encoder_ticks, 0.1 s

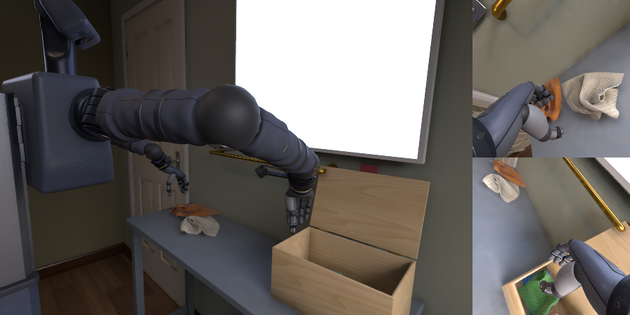R joints 65 93 -85 99 110 -38 -38, 447 -476 199, 0 -1 -100, 86 51 0, 47, tips 15 16 124, 21 78 125, 4 78 125, -13 78 122, -27 80 109. L joints 77 46 -102 110 37 -57 73, 538 155 151, -1 0 -100, -99 16 1, 57, tips 15 -11 124, 21 -83 125, 4 -83 125, -13 -84 121, -28 -85 109. Torso joints 801. Camera -224 -815 506, 77 62 -15, 63 -77 1
2791,3106,1077,3180,3304,1618,1620,47,15,16,124,21,78,125,4,78,125,-13,78,122,-27,80,109,2925,2575,885,3296,2470,1395,2883,57,15,-11,124,21,-83,125,4,-83,125,-13,-84,121,-28,-85,109,801

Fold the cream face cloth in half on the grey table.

2775,3105,1088,3262,3130,1660,1861,46,15,16,124,21,78,125,4,78,125,-13,78,122,-27,81,109,2925,2580,886,3282,2474,1416,2867,56,15,-12,124,21,-82,125,4,-83,125,-13,-82,121,-28,-85,109,801
